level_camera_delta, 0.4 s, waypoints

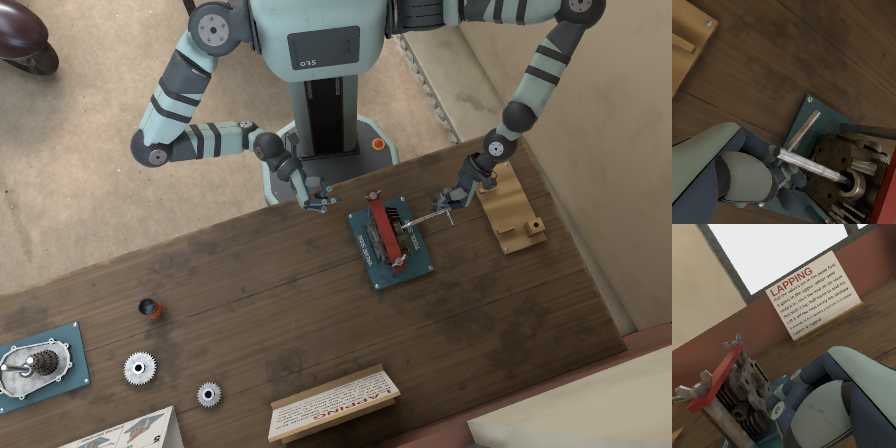R -27 1234 457, 97 17 -16, -16 1 -99, 0, tips 17 37 67, 15 40 104, 5 37 62, -8 34 55. L 192 1214 430, -91 27 -30, -36 -90 27, 0, tips 12 -52 97, 18 -35 103, 3 -24 94, -9 -37 46. Base. Camera 1335, -2 95 31, 100 2 0

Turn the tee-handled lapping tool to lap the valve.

R500500500t500500500i500499500m500500500r500500500 L503490495602468533500t506481485i496514492m500501500r500500500 B500500500
